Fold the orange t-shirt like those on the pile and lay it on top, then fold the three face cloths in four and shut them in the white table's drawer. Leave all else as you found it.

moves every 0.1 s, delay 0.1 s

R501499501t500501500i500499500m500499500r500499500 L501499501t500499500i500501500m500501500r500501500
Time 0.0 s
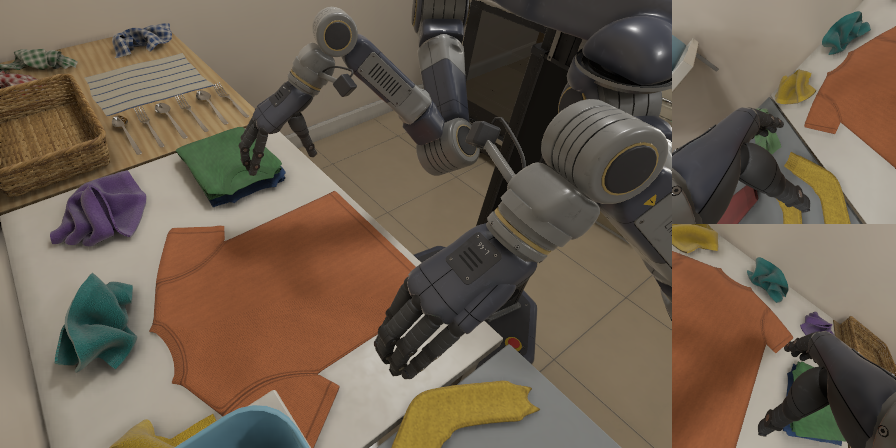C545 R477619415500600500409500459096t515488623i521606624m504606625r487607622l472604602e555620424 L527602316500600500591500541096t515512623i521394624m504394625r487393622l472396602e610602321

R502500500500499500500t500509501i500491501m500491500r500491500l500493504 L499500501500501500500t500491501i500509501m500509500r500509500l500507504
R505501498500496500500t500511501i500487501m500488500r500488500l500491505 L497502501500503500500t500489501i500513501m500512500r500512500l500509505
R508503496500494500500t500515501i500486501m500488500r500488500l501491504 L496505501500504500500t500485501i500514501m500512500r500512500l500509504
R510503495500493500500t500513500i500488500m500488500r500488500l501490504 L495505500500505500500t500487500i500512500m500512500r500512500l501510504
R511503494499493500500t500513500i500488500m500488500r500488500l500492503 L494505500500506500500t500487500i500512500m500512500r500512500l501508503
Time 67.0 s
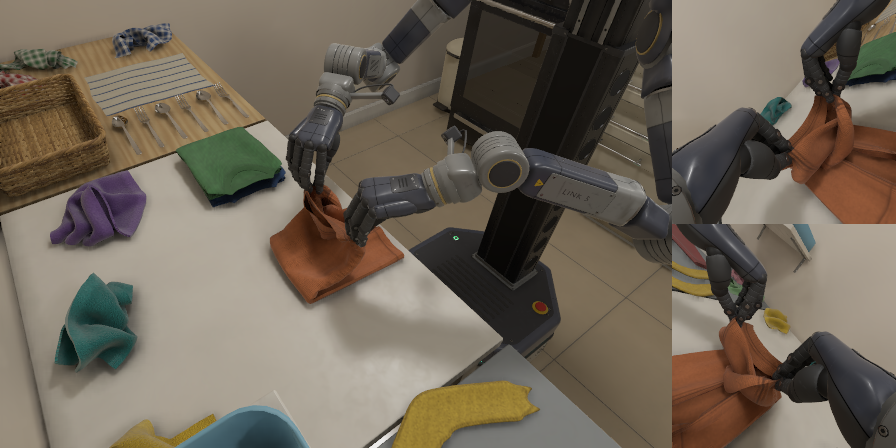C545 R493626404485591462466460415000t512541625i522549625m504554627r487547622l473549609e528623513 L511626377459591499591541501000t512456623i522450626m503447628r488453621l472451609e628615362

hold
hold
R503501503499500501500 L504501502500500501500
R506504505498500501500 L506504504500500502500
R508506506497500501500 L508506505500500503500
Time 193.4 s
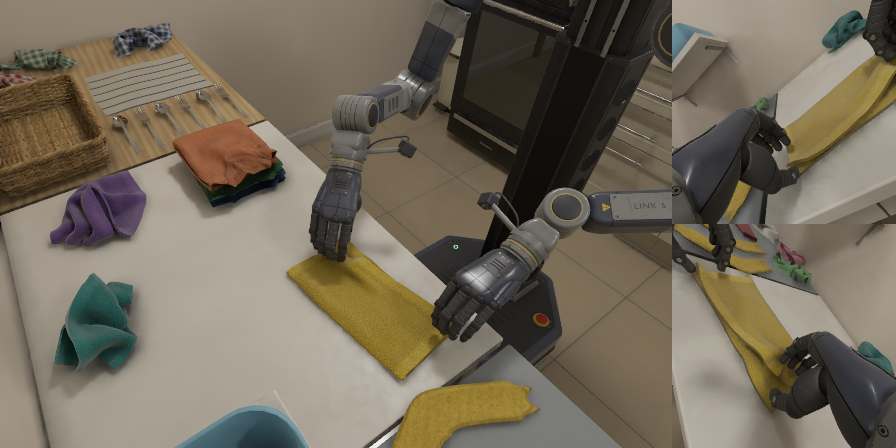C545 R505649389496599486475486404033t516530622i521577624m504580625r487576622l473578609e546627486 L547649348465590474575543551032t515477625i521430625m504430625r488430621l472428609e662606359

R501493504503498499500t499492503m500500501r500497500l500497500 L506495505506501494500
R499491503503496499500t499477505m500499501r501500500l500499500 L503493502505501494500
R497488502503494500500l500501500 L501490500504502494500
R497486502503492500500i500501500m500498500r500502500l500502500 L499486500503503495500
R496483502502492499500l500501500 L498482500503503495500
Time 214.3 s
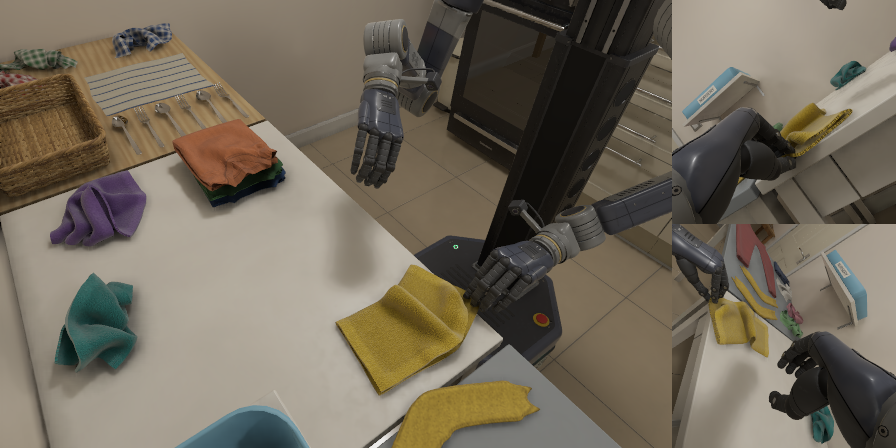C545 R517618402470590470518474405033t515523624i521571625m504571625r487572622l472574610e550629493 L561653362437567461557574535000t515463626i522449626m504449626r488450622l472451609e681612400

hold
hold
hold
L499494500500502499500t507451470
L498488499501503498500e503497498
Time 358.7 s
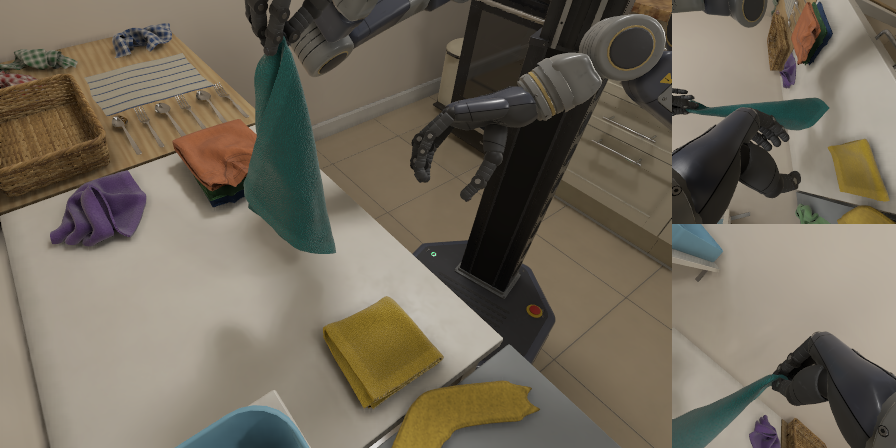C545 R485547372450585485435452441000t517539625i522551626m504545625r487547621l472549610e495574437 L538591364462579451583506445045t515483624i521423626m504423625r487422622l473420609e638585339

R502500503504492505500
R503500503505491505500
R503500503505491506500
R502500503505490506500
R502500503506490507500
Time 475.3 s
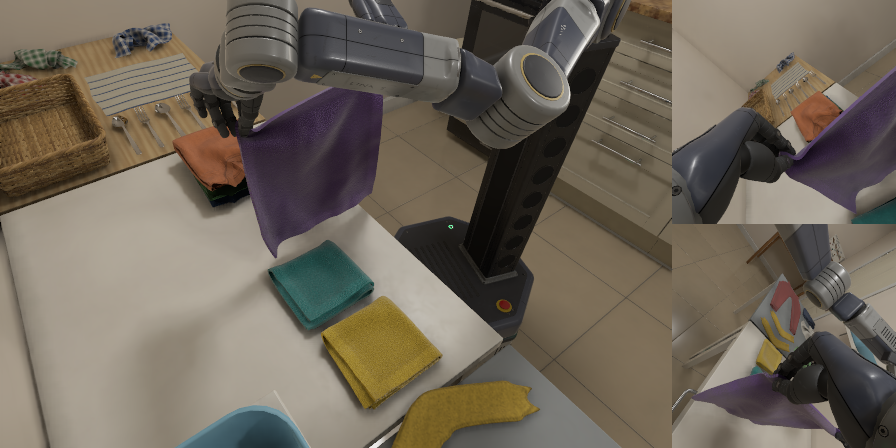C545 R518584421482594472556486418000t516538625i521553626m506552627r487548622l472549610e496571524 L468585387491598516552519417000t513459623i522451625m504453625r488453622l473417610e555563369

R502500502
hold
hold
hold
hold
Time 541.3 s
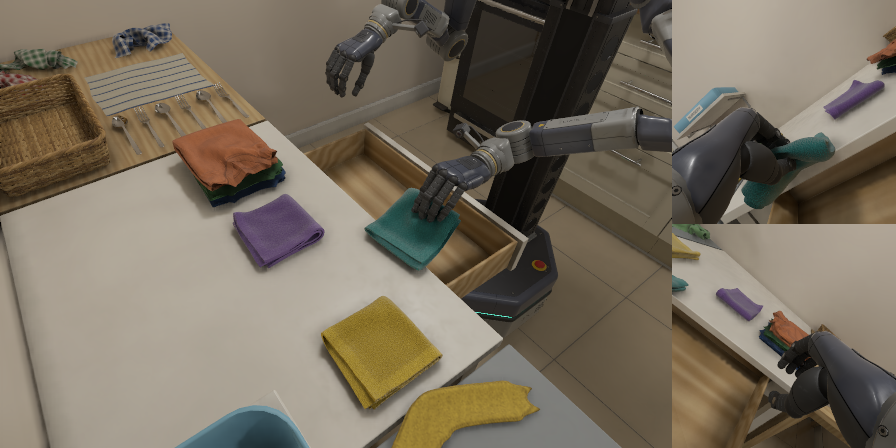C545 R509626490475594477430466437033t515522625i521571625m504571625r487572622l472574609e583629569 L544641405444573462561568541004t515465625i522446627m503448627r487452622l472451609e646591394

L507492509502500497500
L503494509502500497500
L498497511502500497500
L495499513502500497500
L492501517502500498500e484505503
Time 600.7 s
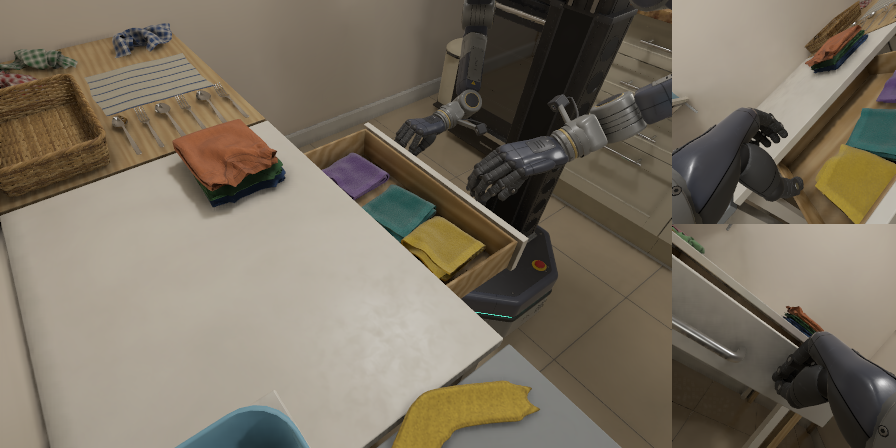C545 R548676490445575462438434458000t513540623i522548625m504550625r488551622l472553609e607617587 L574634408460592493590540517060t515491624i521416625m504416625r487415622l473413609e672548390

R492502496499500502500t501504499
R490502494499500502500 L500500501
R488503492499500502500
R486503491498500502500
R485502491498500502500
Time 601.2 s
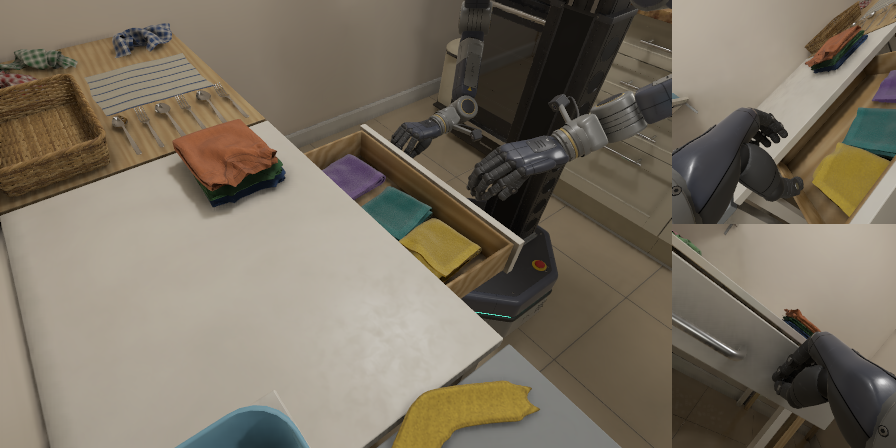C545 R544677487442572461441430460000t514539623i522548625m504547624r488551622l472553609e605620585 L574634409460591493590540516060t515491624i521416625m504416625r487415622l473413609e672548390

R485502491499500502500
R484503490499500502500
R483503489498500502500
R481502488498500502500
R480502487497500502500
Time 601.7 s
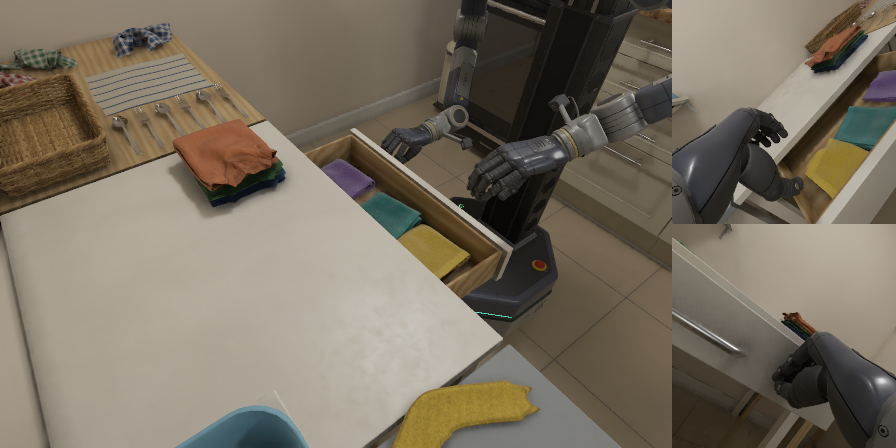C545 R537677482439567459445426462000t514539623i522548625m504547624r488551622l472553609e601624579 L574634408460591493590540517060t515491624i521416625m504416625r487415622l473413609e672548390

R478502486497500503500
R477503485498500503500
R476503485498500503500t501504499
R475502484497500503500
R475502484497500504500
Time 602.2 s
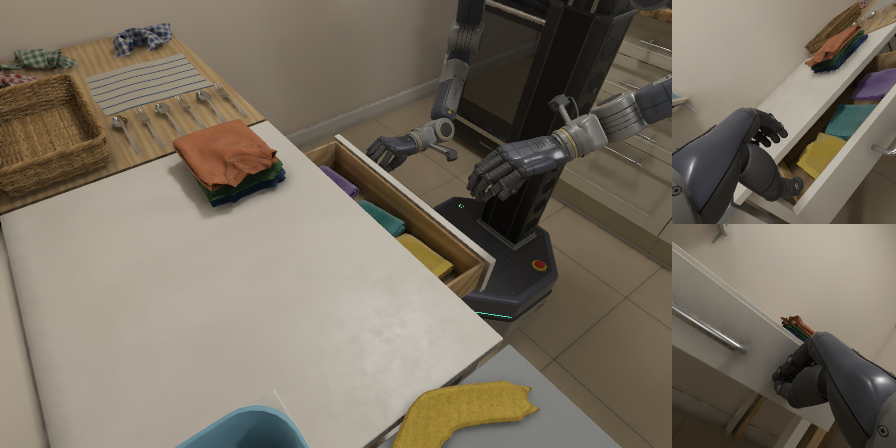C545 R526678474435561455449421466000t514539624i522548625m504547624r488551622l472553609e596628570 L574634408460591493590540517060t515491624i521416625m504416625r487415622l473413609e672548390

R476502485498500503500
R478502486498500503500
R479502487498500503500
R480502488498500502500
R480502488498500502500
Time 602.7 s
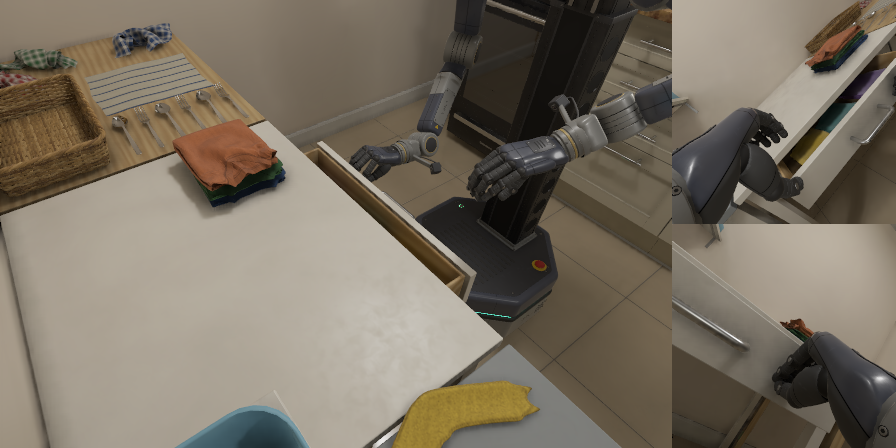C545 R515679467431555453455417469000t513539624i522547625m504548624r488551622l472553609e592631557 L574634408460591493590540517060t515491624i521416625m504416625r487415622l473413609e672548390

R481502488498500502500
R482502489498500502500i501504501
R483501490
R483501490499500502500t501504499i501504501
R484501490498501502500e485498480
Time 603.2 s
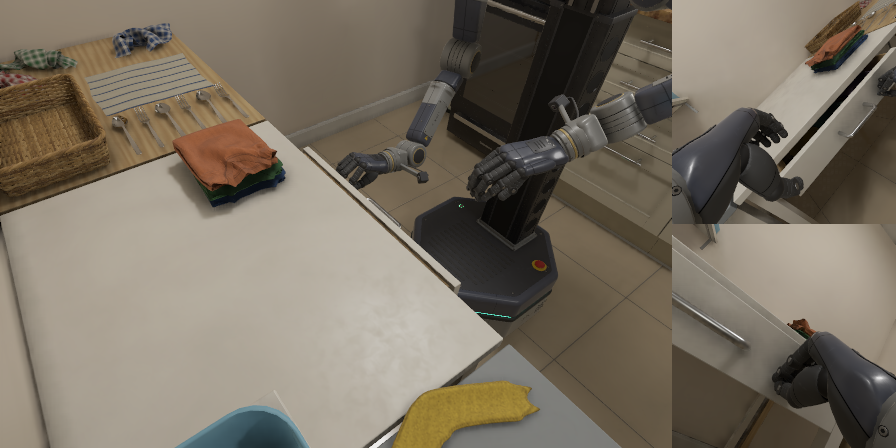C545 R506679460429550451459414471000t513539624i522547624m504549624r488551622l472553609e588632546 L574634408460591493590540517060t515491624i521416625m504416625r487415622l473413609e672548390

R485501491498501502500e483497483
R487500493e485497486
R488500494499500501500t500503498i501505501e488497488
R489500494i501505501e489498489
R489500494i501505501e489498490
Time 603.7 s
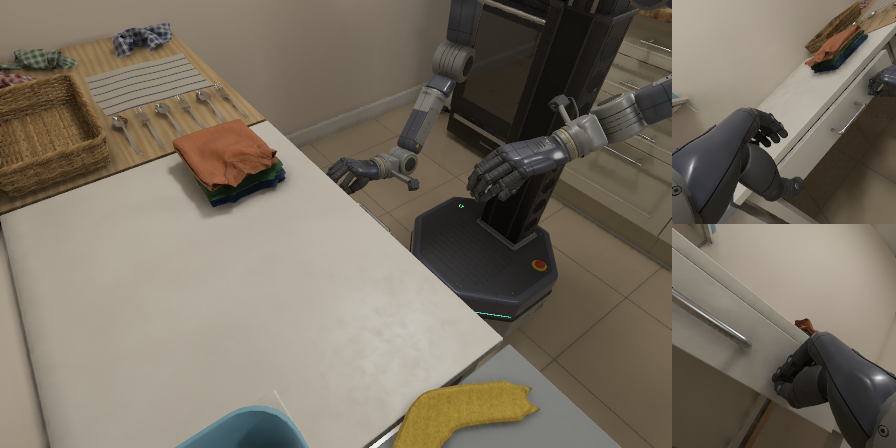C545 R500679456427547450461412474000t513539623i522547624m504549624r488551622l472553609e582631538 L574634408460591493590540516060t515491624i521416625m504416625r487415622l473413609e672548390

R490500495i501505501e490497492
R491500496e490497493
R492500496
R492499496
R493499497
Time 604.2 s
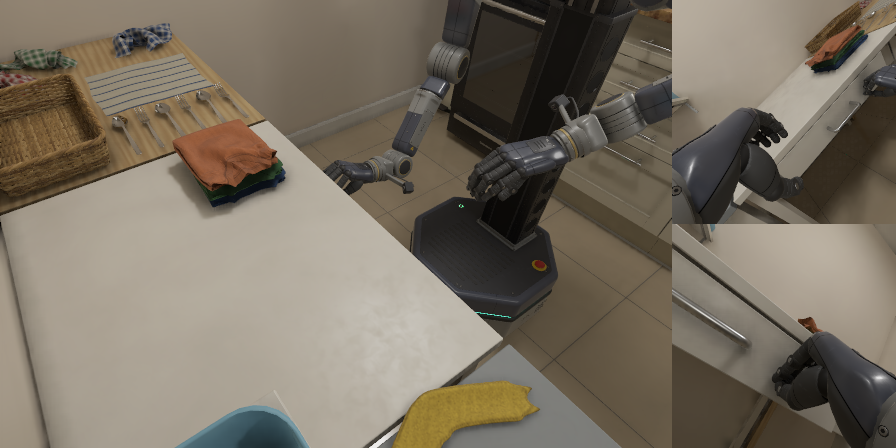C545 R496680454427547450461412474000t513539623i522546624m504549624r488551622l472553609e577630534 L574634408460591493590540517060t515491624i521416625m504416625r487415622l473413609e672548390

R493500497
hold
hold
hold
R496499500e494499500
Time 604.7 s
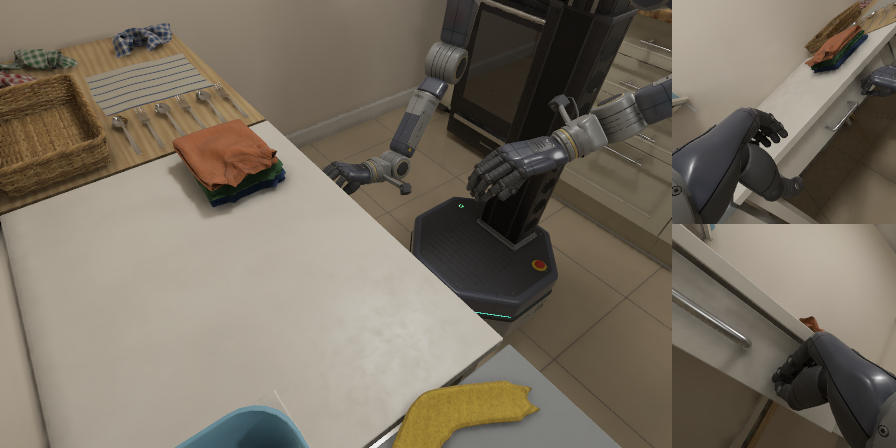C545 R494680453427547450461412474000t513539623i522546624m504549624r488551622l472553609e575629533 L574634408460591493590540517060t515491624i521416625m504416625r487415622l473413609e672548390

R495499499e492498499
R494500498e492497496
R494500498i501506501e492497495
R494499498i501506501e492497495
R494499498i501506501e492497495
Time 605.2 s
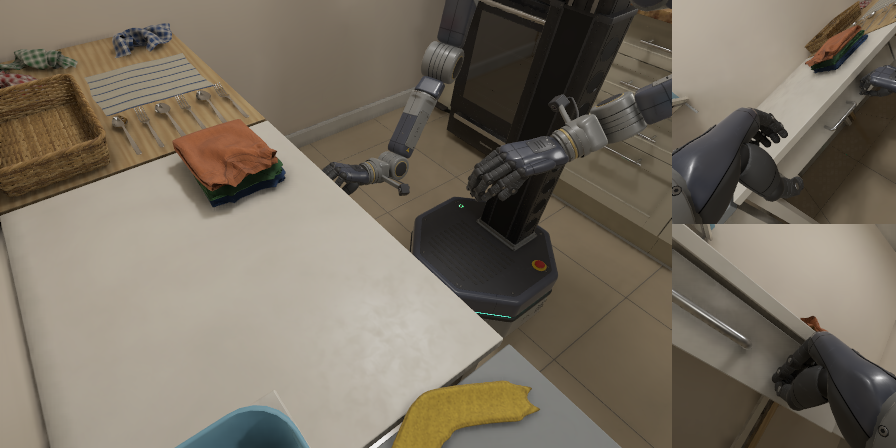C545 R493680452427547450461412474000t513539623i522546624m504549624r488551622l472553609e573629532 L574634408460591493590540517060t515491624i521416625m504416625r487415622l473413609e672548390

R494500497e492497495
R493499498e492497495
R494499498e493497495
R495499499e493497495
R496499499
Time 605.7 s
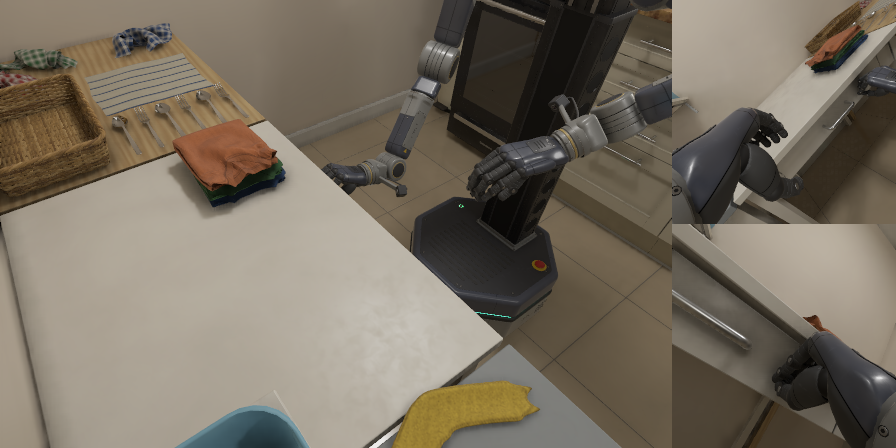C545 R491680450427547450461412474000t513539623i522546624m504549624r488551622l472553609e570628531 L574634408460591493590540517060t515491624i521416625m504416625r487415622l473413609e672548390

hold
R496500500
hold
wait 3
Re491498501
Re487497502
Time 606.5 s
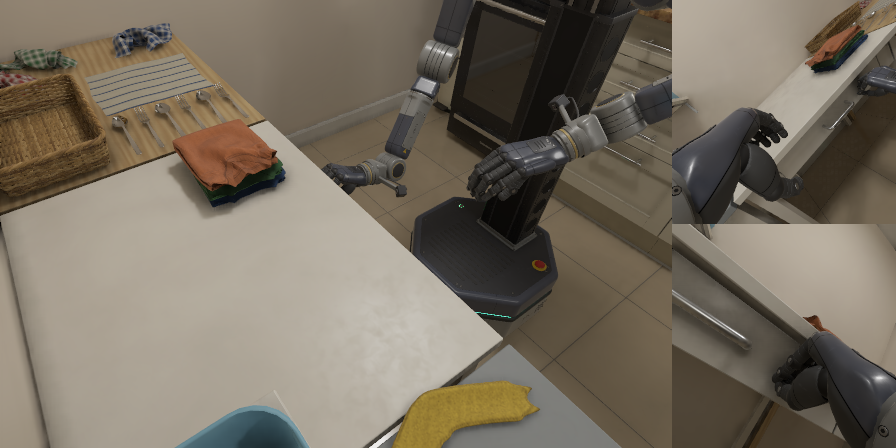C545 R491679450427547450461412474000t513538623i522546624m504548624r488551622l472553609e569628530 L574634408460591493590540517060t515491624i521416625m504416625r487415622l473413609e672548390

Rt500503499
Re489496500
Re486496500
Re488495499
Re489495498
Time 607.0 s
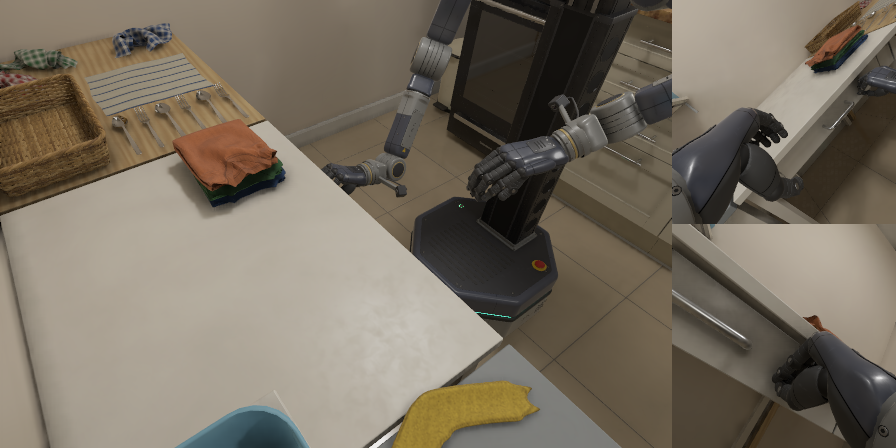C545 R491680450427547450461412474000t512538623i522546624m504548624r488551622l472553609e564627532 L574634408460591493590540517060t515491624i521416625m504416625r487415622l473413609e672548390

Ri502507502e489495498
Re489495498
Re489494497
Re489494496
Re489494495
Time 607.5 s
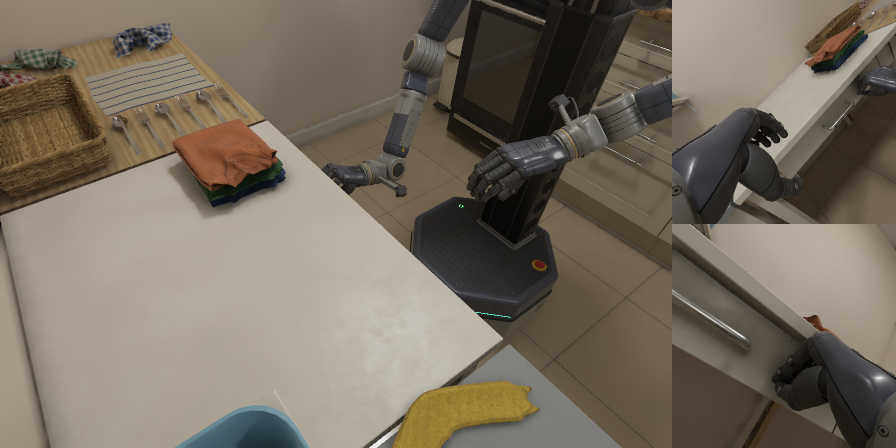C545 R491680451427547450461412474000t512538623i522546624m504548624r488551622l472553609e559625533 L574634408460591493590540517060t515491624i521416625m504416625r487415622l473413609e672548390

Re489494495
Re490493494
R498499500t500502499i502508502m500502501r500501500l500501501 Lt500504500i500496500m500496500r500496500l500496499
R504499504501500499500t500490502i503519505m499512503r499512502l498510502e494499510 Lt500512500i500488500m500487500r500487500l500490497
R511498508502500498500t500469502i503539505m499529503r499528503l497526503 L501499501t500520499i500480499m500479500r500479500l499484494
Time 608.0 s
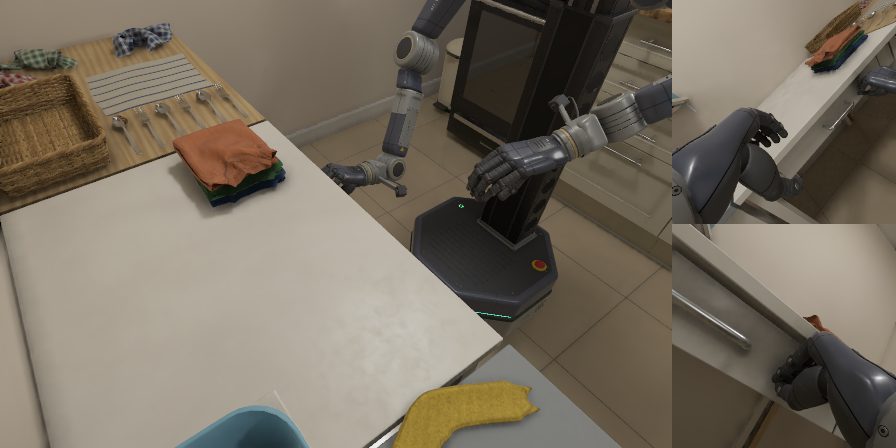C545 R491680451427547450461412474000t512538623i522546624m504548624r488551622l472553609e554622532 L574634408460591493590540516061t515491624i521415625m504415625r487415622l473412609e672548390

R516497511502500497500t501459501i502547502m500538501r500539500l499537498 L502498501t500518499i500483499m500482500r500485500
R517494512501500498500t501467499i501538498r501529499l502531496 L503498502500499501500r500491500l500492496
R517493512501500498500t501483498i497527494m501518498r501515498 Lr500496500
R517494512502500497500t501495499i497511496m500510498r500508498l502508497 L501499501500499500500
R516493513502500497500i498502498m500506499l500505498 L501499500
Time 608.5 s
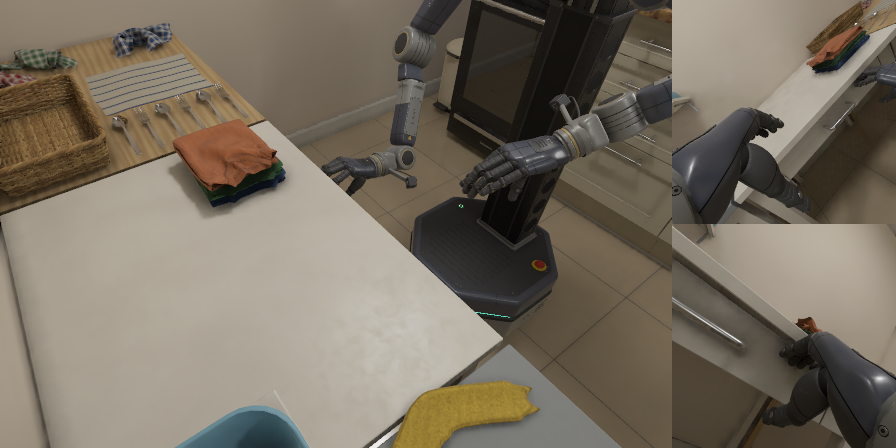C545 R499678456429551452457414471078t513498624i524595627m504589626r488590623l472591609e556625547 L575633408460591492590541517096t515512623i521396625m504394626r487394622l472396603e674548391

R515491513502499497500t501501500i499497500 L502499500
R514488514503499495500e507498530
R513485515504499494500i500497500 L502498501500499500500
R511483517504499494500 L502498501
R511482517504498494500i500499500 L502499501
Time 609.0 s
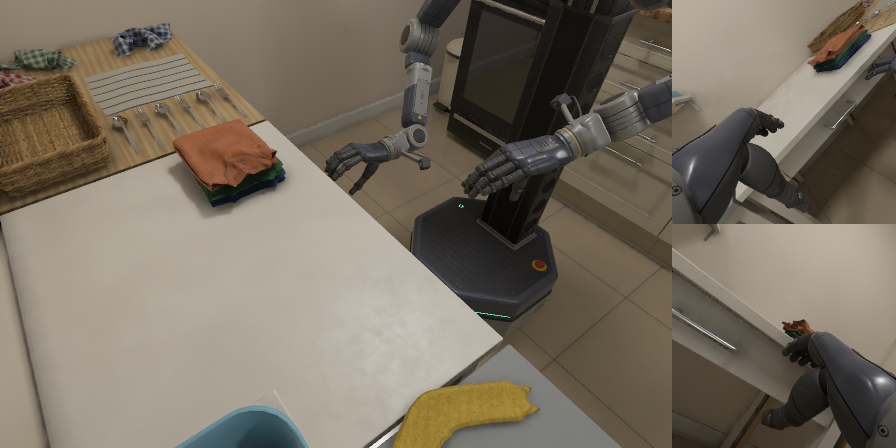C545 R507673463434560454451420466081t515498624i521596625m504594625r487595621l472595607e561625563 L575633408460591492589541518096t515512623i521396625m504394626r487393622l472395602e674547391

R511480517505498494500t500501501 L502499500
R510478517505499494500 L502499500
R508477516504499494500 L502498500500499500500
R506478515504498493500 L502499500
R505478514505498493500 L502499500
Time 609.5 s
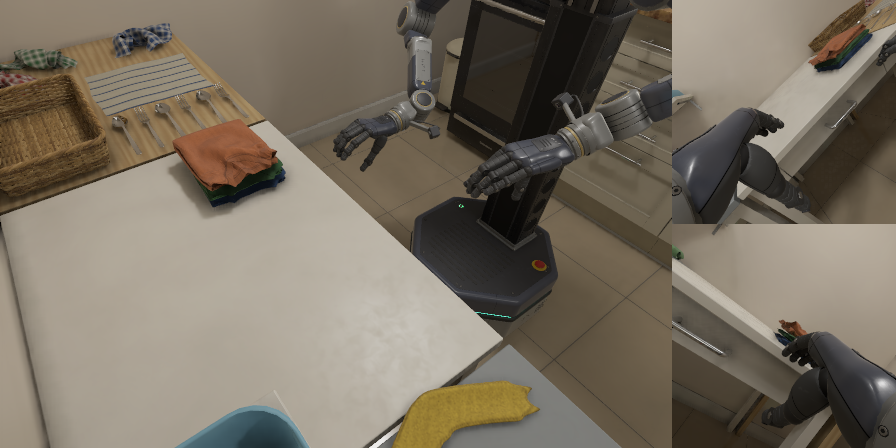C545 R513662472443571458443429458080t514499625i521595625m504594625r487595621l472595607e560619579 L576632408460591492589541519096t515512623i521396625m504394626r487393622l472395602e675547391

R505478513505499494500 L502499500
R505478513505499495500 L502498500
R504479513505499495500 L502499500499499500500
R503479512504499494500 L502499500
R502479511504499494500 L502499500
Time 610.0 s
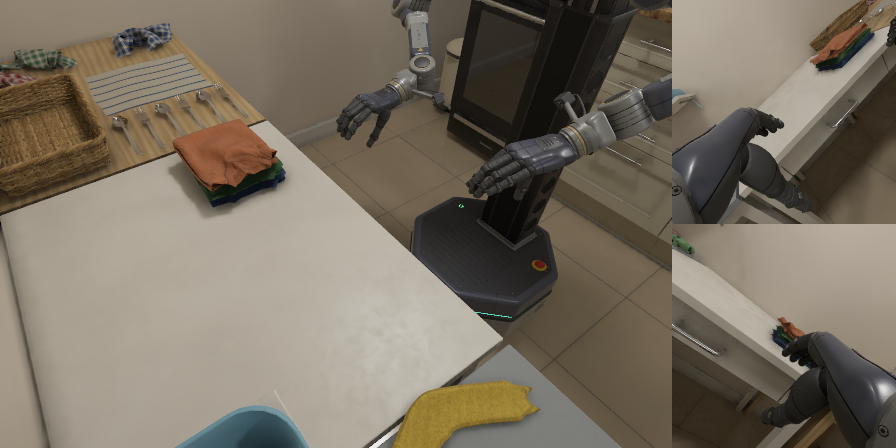C545 R516650479453581464437441450080t514499625i521595625m504594625r487595621l472595607e556611589 L577632407460591491589541520096t515512623i521396625m504394626r487393622l472395602e675546392

R502479510504498495500 L502499500
R502479509504498495500e490486508 L502498500
R501480509504499495500e495489507 L502498500500499500500
R501481509504499496500
R500482508503499496500
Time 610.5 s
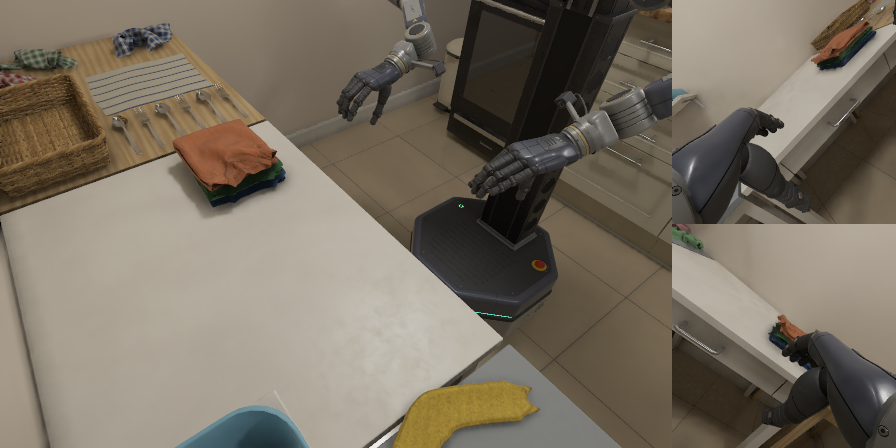C545 R518639484463588469432452444080t514499625i521595625m504594625r487595621l472595607e551603594 L578632407460591490589541521096t515512623i521396625m504394626r487393622l472395602e676546392

R500484506503499496500 L501500501
R500491504
hold
hold
R501499500
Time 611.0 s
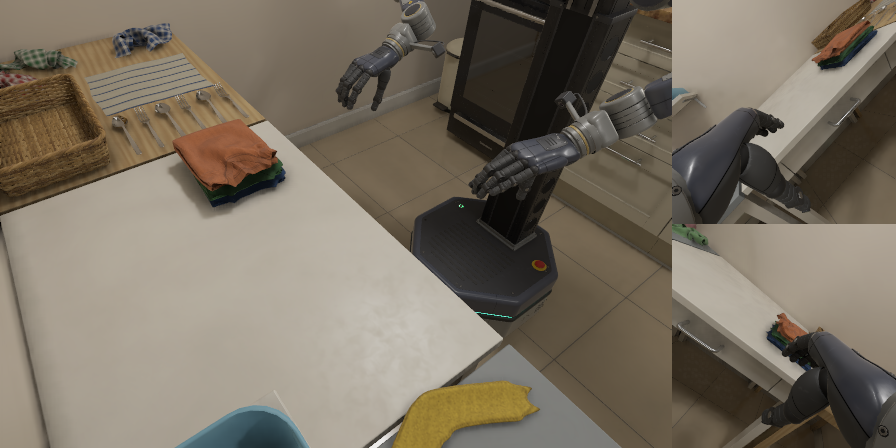C545 R518633487468591473431458441080t514499625i521595625m504594625r487595621l472595607e547597596 L578632407461591490589541521096t515512623i521396625m504394626r487393622l472395602e676546392

L501499500
hold
hold
hold
hold
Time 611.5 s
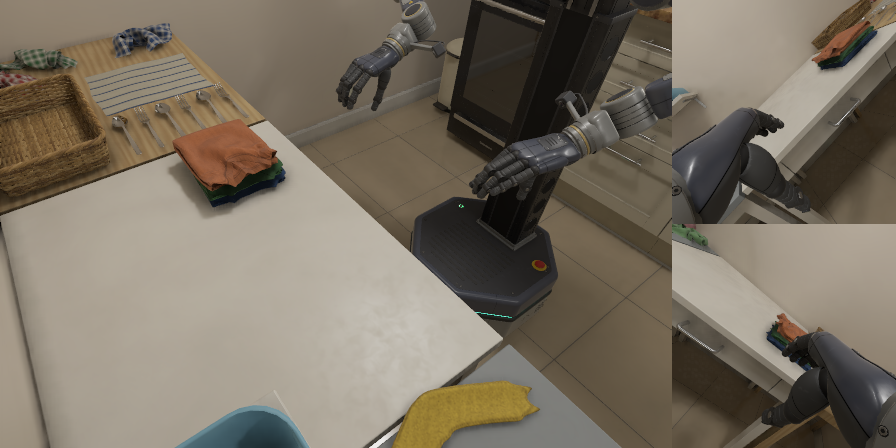C545 R518633487468591473431458441080t514499625i521595625m504594625r487595621l472595607e547597596 L578632407461591490589541521096t515512623i521396625m504394626r487393622l472395602e676546392

hold
hold
hold
hold
hold
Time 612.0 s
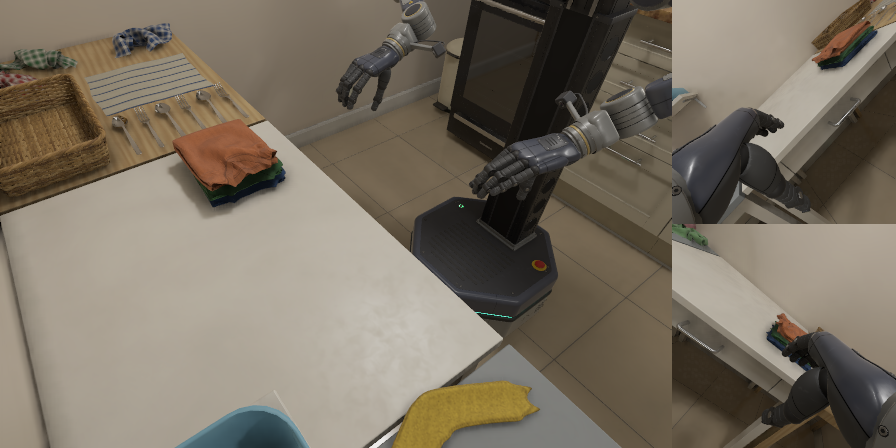C545 R518633487468591473431458441080t514499625i521595625m504594625r487595621l472595607e547597596 L578632407460591490589541521096t515512623i521396625m504394626r487393622l472395602e676546392

done
